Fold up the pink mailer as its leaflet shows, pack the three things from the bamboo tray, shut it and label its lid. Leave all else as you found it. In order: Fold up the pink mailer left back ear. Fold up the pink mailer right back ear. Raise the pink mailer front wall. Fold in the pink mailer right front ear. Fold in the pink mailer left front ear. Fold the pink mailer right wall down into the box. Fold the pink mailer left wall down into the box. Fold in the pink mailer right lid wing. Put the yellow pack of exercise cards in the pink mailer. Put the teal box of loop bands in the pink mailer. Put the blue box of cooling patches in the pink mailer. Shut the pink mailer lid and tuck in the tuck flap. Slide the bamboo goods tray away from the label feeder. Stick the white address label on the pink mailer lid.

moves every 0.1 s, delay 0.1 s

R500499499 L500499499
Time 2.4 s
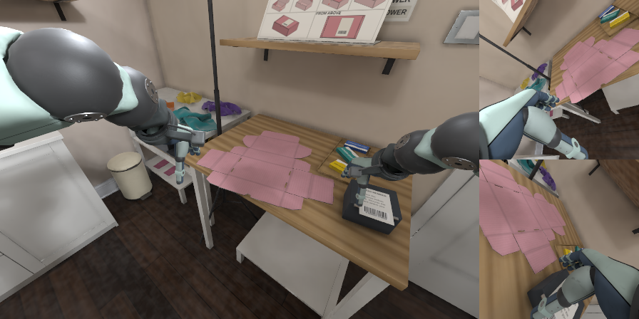C536 R574584334501600499513500599081t513490603i518589604m503590605r489590602e603530251 L472562329500600500488500401081t513510603i518411604m503411605r489410602e416519267 E508536

R500498499 L500498499
R500494499e500495501 L499494499e500495501
R499489499e500489501 L499489499e500489501
R499483499e500483501 L499483499e500483501
R500479499e499480501 L500479499e501480501
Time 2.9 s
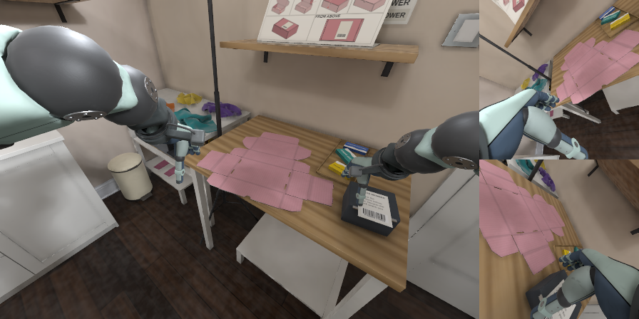C536 R573584334501600499513501599081t513490603i518589604m503590605r489590602e603531251 L472562329500600500488500401081t513510603i518411604m503411605r489410602e416519267 E508536

R500474499e498477500 L500474499e502478500
R500473499e498477500 L500473499e502478499
R499475499e499479501 L499476499e501478500
R499478499e500479502 L499479499e500479501
R500479499e500479501 L500479499e500479501
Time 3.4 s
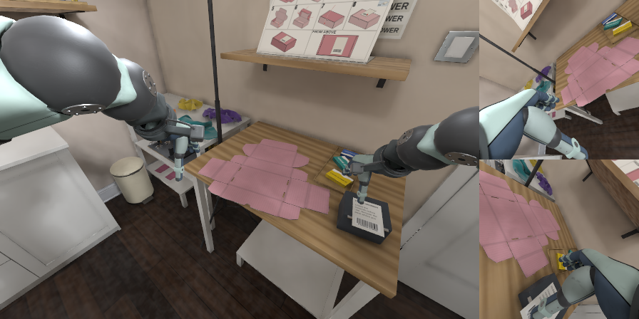C536 R573582334501600499513501599081t513490603i518589604m503590605r489590602e603530251 L472560329500600500488500401081t513510603i518411604m503411605r489410602e417519266 E508536

R500478499e499479501 L500478499e501479501
R500479499e500479501 L500478498e501479501
R499478499e500479501 L500478498e500479501
R499479499e500479501 L499479499e500479501
R500478499e499479501 L499479499e500479501
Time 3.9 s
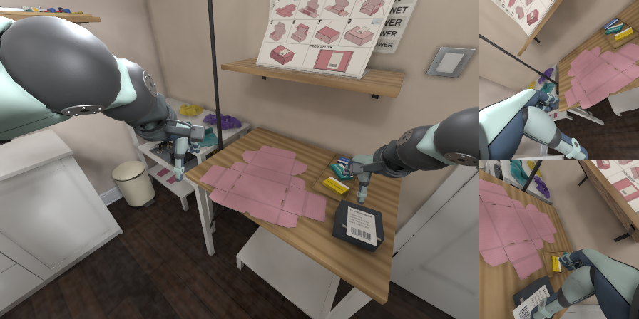C536 R573582334501600499513501599081t513490603i518589604m503590605r489590602e603529251 L472560329500600500488500401081t513510603i518411604m503411605r489410602e417518266 E508536

R500479499e500479501 L499479499e500479501
R500478499e500479501 L500478499e500479502
R499479499e500479501 L500479499e500479502
R499477499e499478501 L500477499e501478501
R499478499e500479501 L499478499e501478501
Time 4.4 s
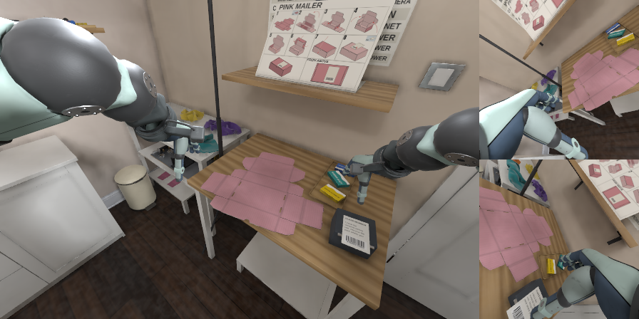C536 R574583334501600499513501599081t513490603i518589604m503590605r489590602e603530251 L472560329500600500488500401081t513510603i518411604m503411605r489410602e417519266 E508536

R500478499e500479501 L499479499e500479501
R500479498e500479501 L499479499e500479501
R500478499e500479501 L500478499e501479501
R499479499e500479501 L500479499e500479501
R499482499e501480502 L500483498e499480502
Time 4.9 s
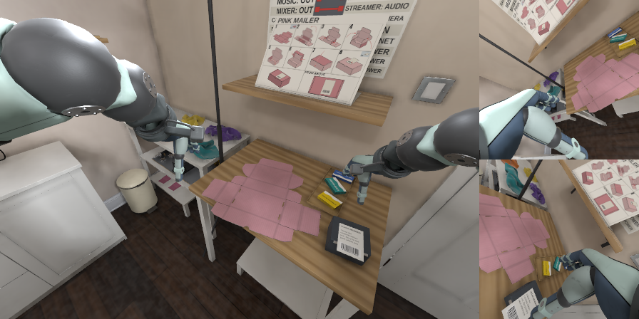C536 R574583334501600499513501599081t513490603i518589604m503590605r489590602e603529251 L472560329500600500488500401081t513510603i518411604m503411605r489410602e417518266 E508536

R500487499e501484502 L499488499e498484503
R500493499 L499493499
hold
hold
hold
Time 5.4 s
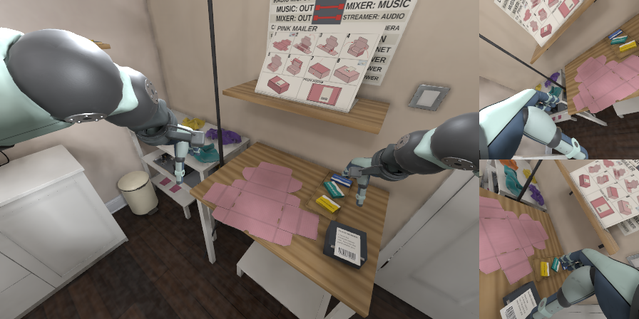C536 R574584334501600499513501599081t513490603i518589604m503590605r489590602e603530251 L472562329500600500488500401081t513510603i518411604m503411605r489410602e416518266 E508536

hold
hold
B501503498
B504509492
B508519484
B512529475
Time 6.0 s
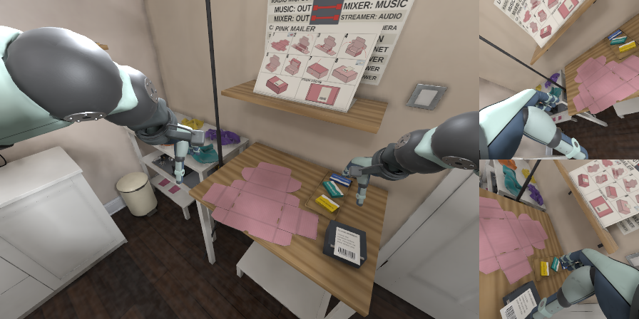C536 R573584334500600500513500599081t513490603i518589604m503590605r489590602e603530252 L472561330500600500488500401081t513510603i518411604m503411605r489410602e416518266 E508536

B515538468
B519545462
R498499499 B523552456
B526557450
B527561447
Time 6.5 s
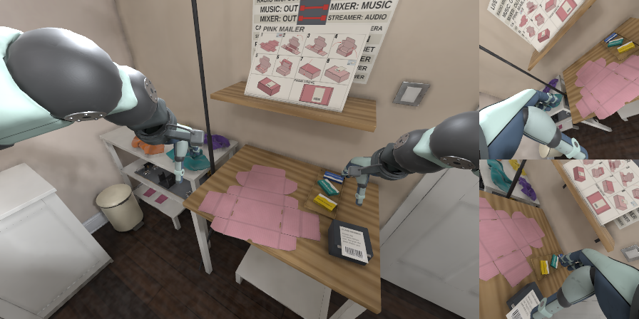C536 R573584334501600499513500599081t513490603i518589604m503590605r489590602e605530253 L472562330500600500488500401081t513510603i518411604m503411605r489410602e418519264 E508536

B528564445
B529565444
B529565444
B528562446
B527560448
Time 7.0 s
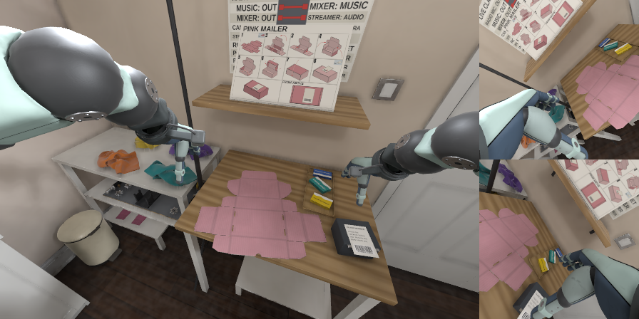C536 R574584334501600499513501599081t513490603i518589604m503590605r489590602e606530252 L472562330500600500488500401081t513510603i518411604m503411605r489410602e419518263 E508536

B525555452
B521549457
B518542464
B514534471
B510525478
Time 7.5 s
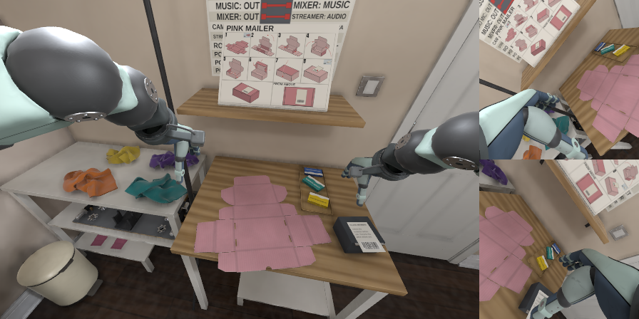C536 R574584333501600499513501599081t513490603i518589604m503590605r489590602e604530251 L472562329501600500488500401081t513510603i518411604m503411605r489410602e417518266 E508536

B506515486
B503507495
hold
L502499498
hold
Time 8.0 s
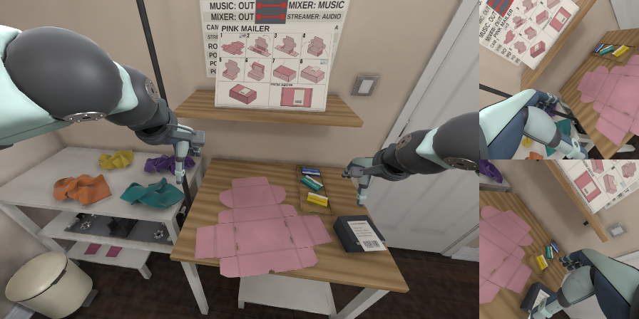C536 R574584333501600499513501599081t513490603i518589604m503590605r489590602e603530251 L472562329500600500488500401081t513510603i518411604m503411605r489410602e416518266 E508536

hold
hold
E493505
E479516
E467525
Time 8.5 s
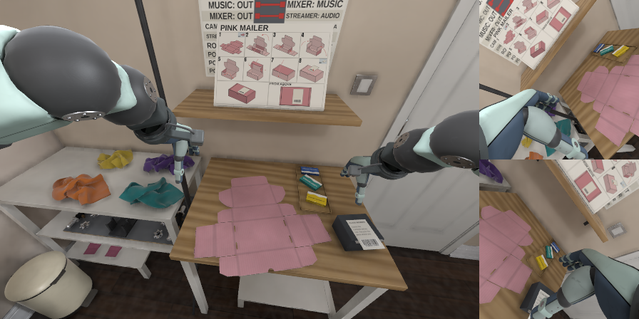C537 R572584335501600499512501599081t513490603i518589604m503590605r489590602e603530252 L471562329500600500489500401081t513510603i518411604m503411605r489410602e416518265 E507537

E470523
hold
hold
hold
hold
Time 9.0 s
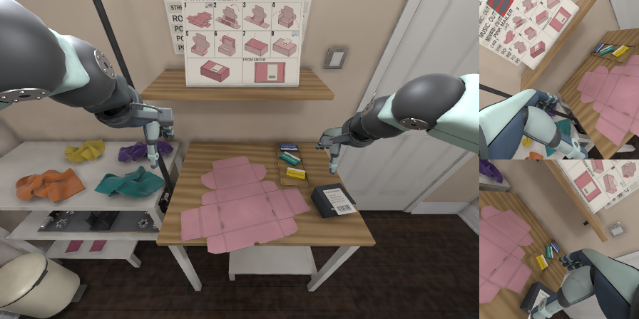C542 R559582343501600499500501600081t513490603i518589604m503590605r489590602e599528265 L459560326500600500501500400081t513510603i518411604m503411605r489410602e412516256 E500542

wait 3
L500502501
L500509507499499500500
L501523518498498500500
L502539529496496499500e511506526
L502555538495494499500e515509533
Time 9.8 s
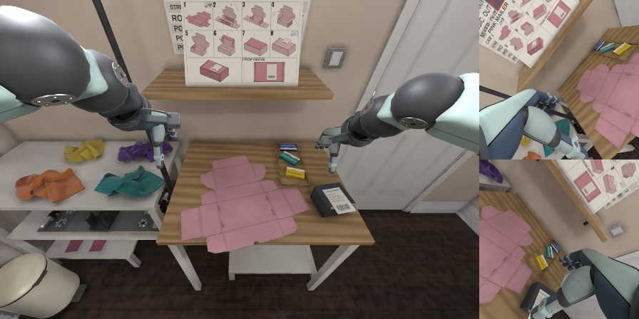C542 R559582343501600499500501600081t513490603i518589604m503590605r489590602e599528266 L460569333501600496504496400081t513510603i518411604m503411605r489410602e414518263 E500542

L500569541496493499500e517515540
L498583539496493500500e518522545
L496592533496493500500e519528546
L494599526497493499500e521533545
L492597517498493499500e520537541
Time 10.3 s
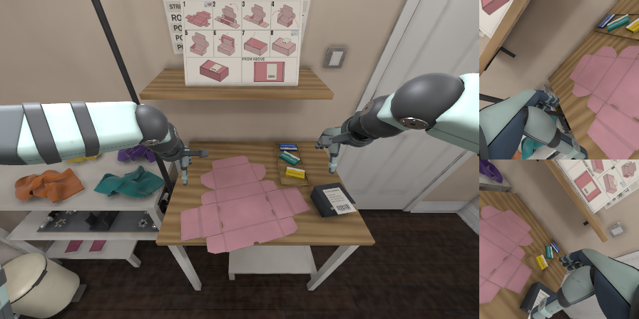C542 R559582343501600499500501600081t513490603i518589604m503590605r489590602e599528265 L459612351502599488516488402081t513510603i518411604m503410605r489410602e424529284 E500542

L490591507499494500500e519538536
L490581500500495500500e517537530
L491567496500496499500e514533523
L493550494500497499500e511527517
L496531495e507518510
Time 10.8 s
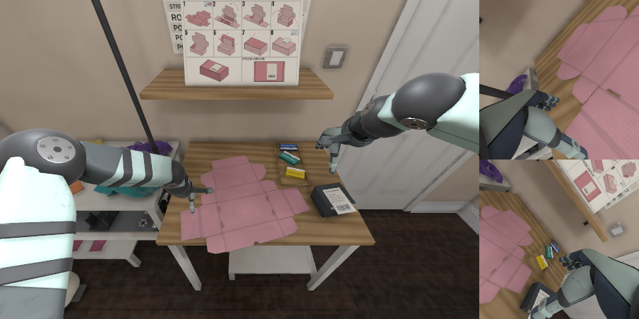C542 R559582343501600499500501600081t513490603i518589604m503590605r489590602e599527265 L454649352503599486524486404081t513510603i518411604m503410605r489410602e431544296 E500542

L498514497
L499503498
L499499499
hold
hold
hold
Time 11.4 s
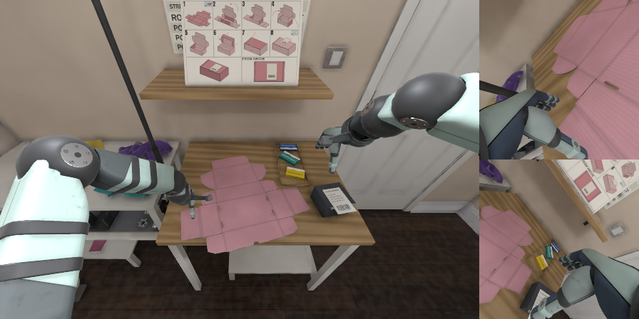C542 R559582343501600499500501600081t513490603i518589604m503590605r489590602e599527265 L454655352503599486525486404081t513510603i518411604m503410605r489410602e432548299 E500542

hold
L500499498
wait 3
R499500500
R498504505500499501500
R495510514501499502500
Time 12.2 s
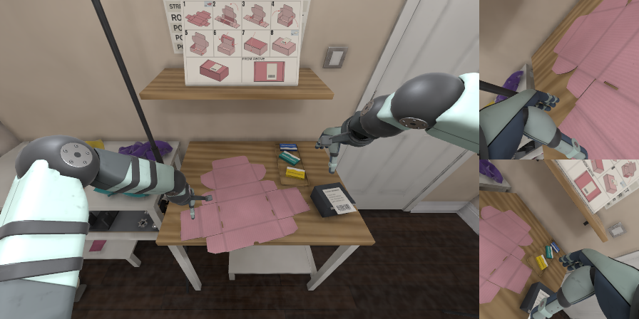C542 R559582343501600499500501600081t513490603i518589604m503590605r489590602e599528265 L454655351504599486525486404081t513510603i518411604m503410605r489410602e432548299 E500542

R493517524501498503500e492505518
R491525534502497504500e489508523
R491533542504497505500e488514529
R492540547505497505500e486519533 L499499499
R494547551507497504500e484524536
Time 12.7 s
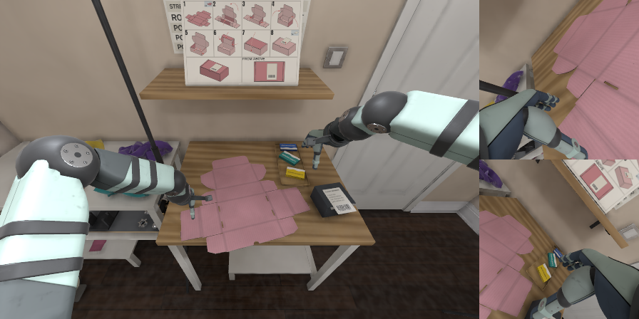C542 R555597363493600503495496600081t513490603i518589604m503590605r489590602e594533278 L454655351504599486525486404081t513510603i518411604m503410605r489410602e432548299 E500542

R496552551509497503500e483530537
R498556550511496503500e482536537
R498557546513494502500e481540534
R497556539514493500500e480544531
R495553531514492499500e480546527
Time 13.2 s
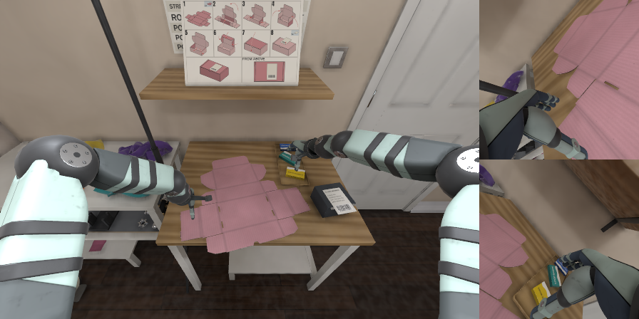C542 R553626388489597520486478597081t513490603i518589604m503590605r489590602e584551295 L454655351503599486525486404081t513510603i518411604m503410605r489410602e432548298 E500542

R491548523514491499500e481546522
R488542515513491499500e484545517
R486536508512491500500e485541512
R485529503510491500500e487537509
R486521500508492500500e488529506
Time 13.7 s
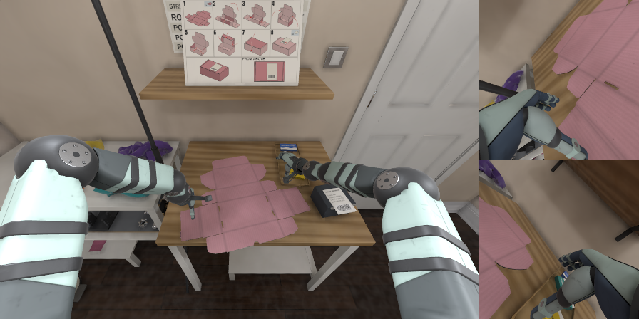C542 R548646397486592537472461588081t513490603i518589604m503590605r489590602e577568302 L454655351504599486525486404081t513510603i518411604m503410605r489410602e432548298 E500542

R489514498506494501500e491522504
R493507498
R497503498501499500500
hold
hold
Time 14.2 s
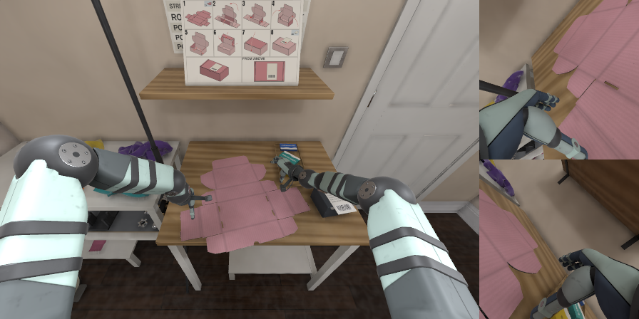C542 R544651397483589542466455582081t513490603i518589604m503590605r489590602e574576304 L454655351504599486525486404081t513510603i518411604m503410605r489410602e432548298 E500542

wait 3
R500498497
hold
hold
R500498499
hold
R500500499 L500501499
R500506500 L500507499
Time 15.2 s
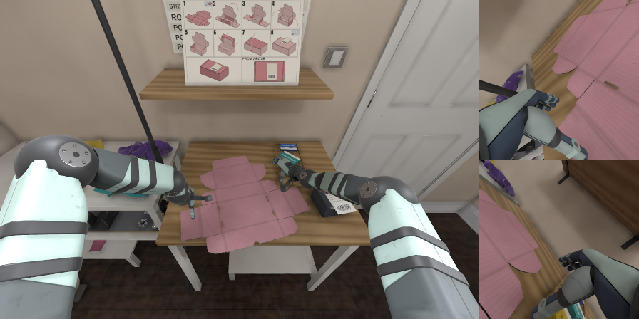C542 R544651397483589542466455583081t513490603i518589604m503590605r489590602e574576304 L454655351504599486525486404081t513510603i518411604m503410605r489410602e432548298 E500542

R499512501 L499513499
R499516501 L499516499
R500515501 L499516499
R500515501 L499516498
R500513501 L499514498
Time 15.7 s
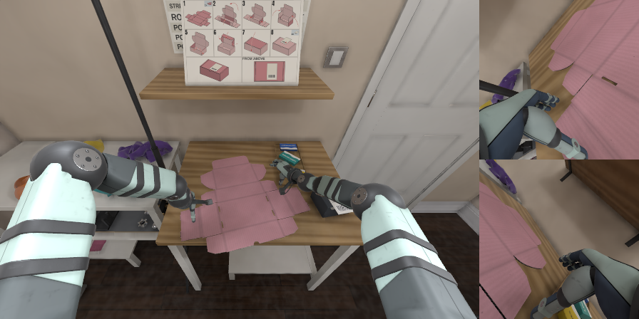C542 R544658398483589542466455583081t513490603i518589604m503590605r489590602e572584304 L453662351503599486525486404081t513510603i518411604m503410605r489410602e433554301 E500542

R499508499 L499509499
L499503499
hold
R500502499 Lm500498500
R500502498 L499502497
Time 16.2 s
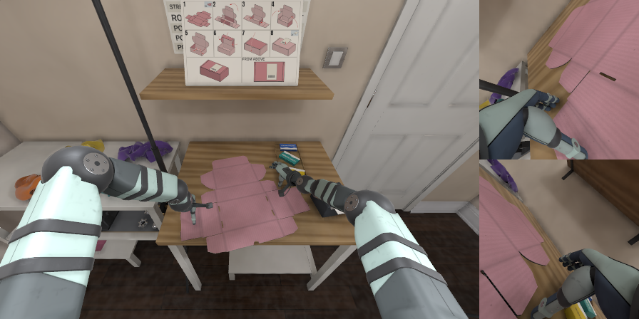C542 R544661399483589542466455582081t512490603i518589604m503590605r489590602e571587304 L453664352503599488525487404081t513510603i518411604m503412605r489410602e433555302 E500542

R498500492 L499501492
R497500486 L499499487m500498501
R497500479499501500500 L496499485499502500500
R498500474498503500500t502498499 L494499486499504500500
R498500471498504499500t502497499 L493500487499506500500m500503501
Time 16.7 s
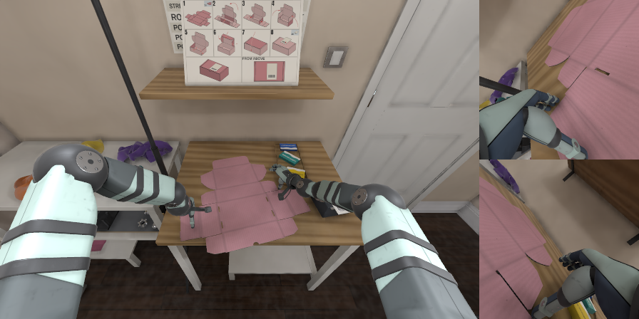C542 R543661392483590541467456583081t512491604i518589604m503590605r489590602e573582304 L452664347503599487523487404081t513510603i518411604m504407605r489410602e432554301 E500542

R498500471498504499500 L494500488499506500500
R498500472497503499500t502497499 L494500488500506500500m499504500
R499500472497503499500t502497499 L494500488500506499500
R499500472497503499500 L494500488499506499500
R498500472497503499500 L493500489499505500500m500502500
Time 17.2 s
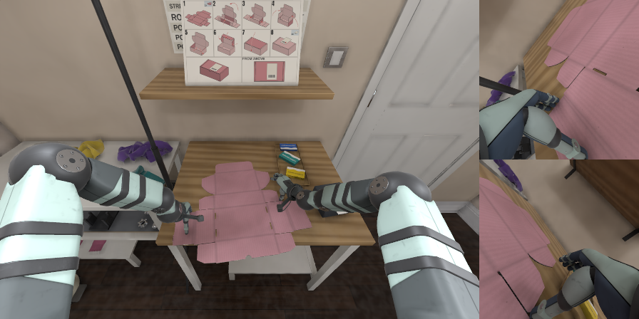C542 R542661377488592537472461588081t513489603i518589604m503590605r489590602e577570302 L449664341502599486511486402081t513510603i518411604m503410605r489410602e426551298 E500542

R498500473497503499500e506492497 L493500489500505500500
R499501473498504499500e506493497 L494500489500506500500
R498501472498504500500t500499500e506494497 L494500489500506500500
R498500475497503500500t499500500 L494500490500505500500
R499500485 L496500493500503500500
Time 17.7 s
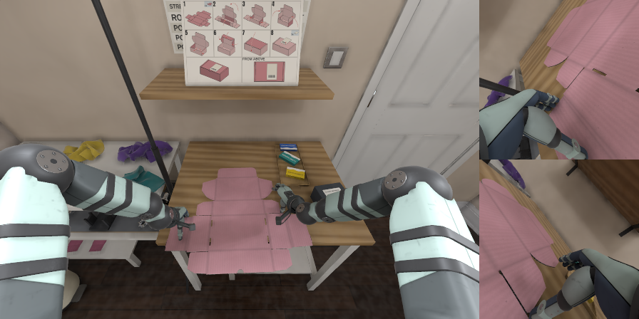C542 R542662364491594534476465591081t513488603i518589604m503590605r489590602e580566301 L446664336500599487502487401081t513510603i518411604m503411605r489410602e422550296 E500542

hold
R500500499
Rt500501500
R500499499 Lm501500501
hold
hold
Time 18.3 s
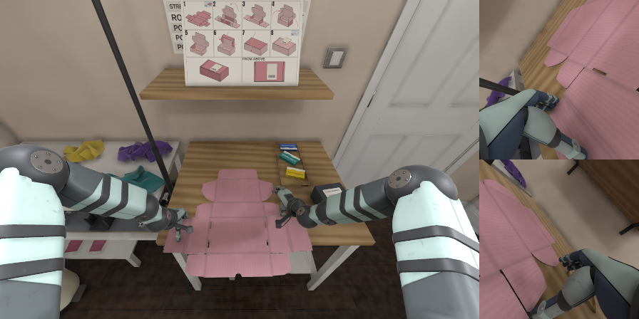C542 R542662362491594533477466591081t513490603i518589604m503590605r489590602e581565301 L445664335500599487500487401081t513510603i518411604m503411606r489410602e420550296 E500542

hold
Lm500499500
hold
hold
hold
Lm500498500
hold
hold
hold
Lm501498499
hold
hold
Lm500498500
hold
hold
hold
Lm500499500
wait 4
Lm500499500
Lm500500501
hold
L500499499
R491496491499498499500 L500491502
R478491481496494497500 L500478506m500500499
R466489472494491497500t500499500 L500474508499499496500
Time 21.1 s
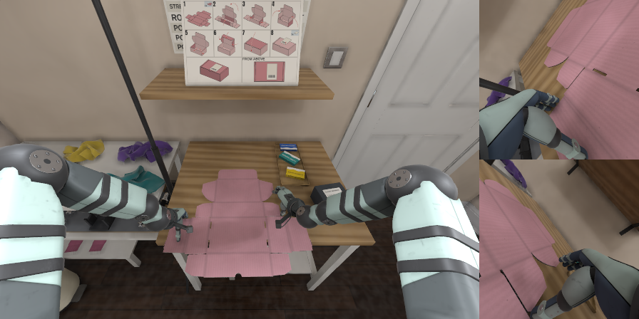C542 R540662361491594532476467591081t513490603i518589604m503590605r489590602e580564300 L445663335500599486500486401081t513511603i518411604m504410606r489410602e420549295 E500542

R462491468493490497500 L500478508498498490500
R461494466493490496500 L500486507497496484500
R460495467492490496500 L499491507496495479500
R459496468492490496500e477491503 L498495505495494477500
R460495468492490497500e475491502 L498496505496494476500
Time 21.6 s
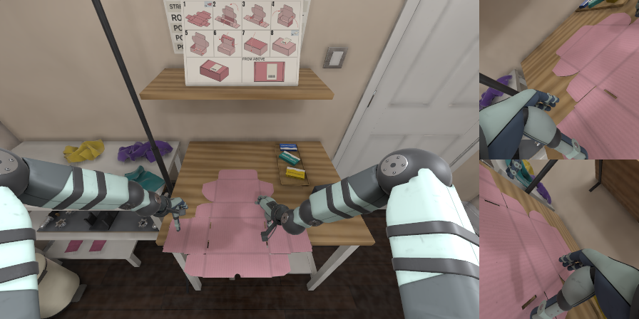C542 R522658345493598519459480589081t513489603i518589604m503590605r489590602e571555301 L446654340521596483502482402081t513511603i518411604m504410605r489410602e411546289 E500542

R461495468493490497500e471490501 L500496505496494476500
R461495468493489496500e469490500 L500497505496494476500
R466504473493491497500 L499497505496494476500
R476518480495494498500 L499498504496494476500
R487526489497496499500 L499500504495493476500
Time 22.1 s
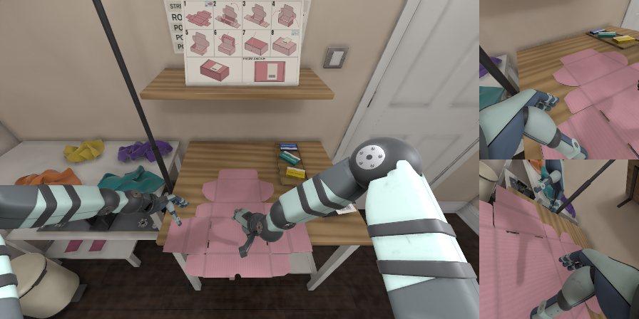C542 R502657329497600506443494582081t513489603i518589604m503590605r489590602e557551302 L447652343561577481503473404081t513511603i518411604m504410605r489410602e397558282 E500542

R496524496 L500501504495493477500
R501516499 L502507503497495482500
L506515502499497489500
L507514501499499494500
Rt501502501 L505507501
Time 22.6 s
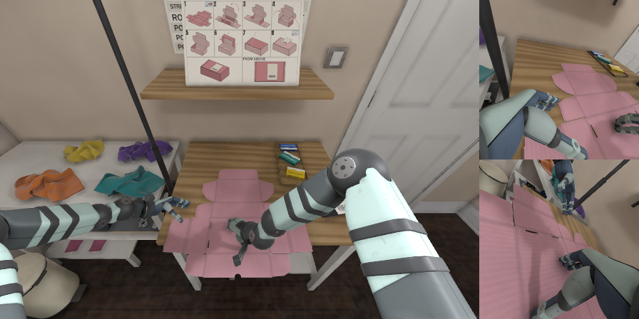C542 R498666326498600503440496580081t512488603i518589604m503590605r489590602e553558305 L448654345585550484502466406081t513511603i518411604m504410605r489410602e392572281 E500542

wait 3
Rt501502501
hold
Rt501503501 L501499500
hold
hold
R501503497507500500500
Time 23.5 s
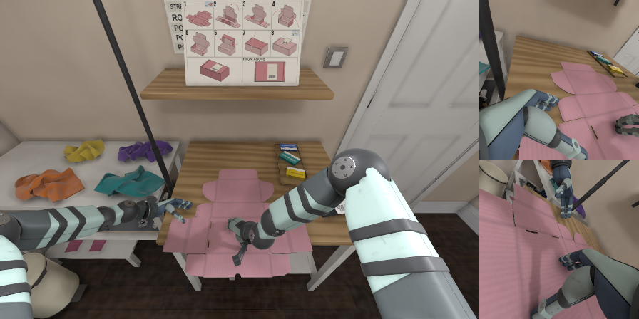C542 R498666326498600503440497580081t512489603i518589604m503590605r489590602e553558305 L449656346586548483501466406081t513511603i518411604m504410605r489410602e393575282 E500542

R502503496514500500500m501499501 L502500499
R502504495518500500500t501504501
R502504495518501500500
R502505495518501500500 L501500500
R502506496517500500500 L503501500
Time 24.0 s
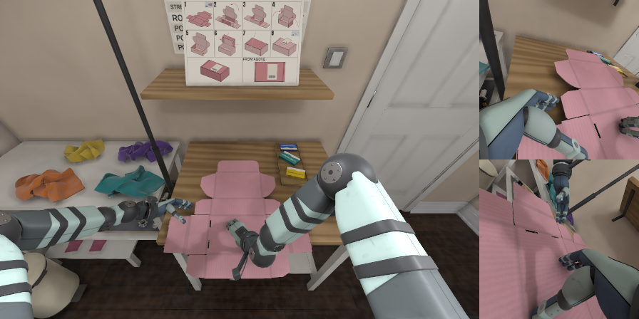C542 R498665326498595531440474576081t512488603i518589604m504590605r489590602e548563306 L449656346586548483501466406081t513511603i518411604m504410605r489410602e393575283 E500542

R502506498511500500500t502505501 L513501500
L524500500
L530500500
Rt502505501 L528500500501501501500
R501507503494500500500t502505501m500497501 L518499499504506502500
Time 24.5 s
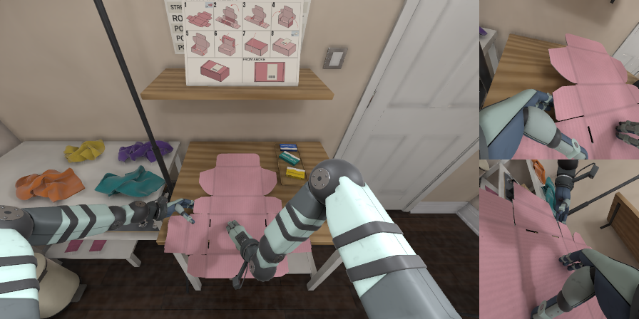C542 R498665326498592539440468573081t512490603i518589604m504592605r489590602e546565306 L459657346586548483501466406081t513511603i518411604m504410605r489410602e396575286 E500542

R500508504487500501500m499496501 L507497497508512504500
R501508505483499501500t503505501m500495501 L501497496510514505500
R501509505482499500500e512495500 L501497496510514505500
R501509505482500500500t504503500m501494501 L501497497510514505500
R501510504483500501500m501494502 L501496498511515505500
